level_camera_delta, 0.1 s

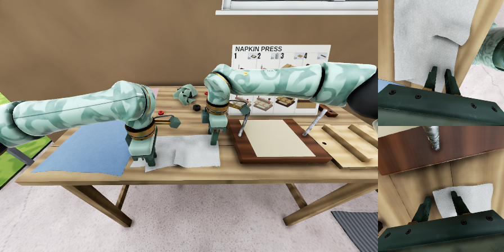R 88 347 335, 1 100 -1, 3 -1 -100, 49. L -118 347 234, 0 100 0, 6 0 -100, 20. Base. Head -3 41. Camera 360, 0 66 75, 100 0 0

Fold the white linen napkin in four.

R500501500500500500501 L494502501500500500500 B500500500
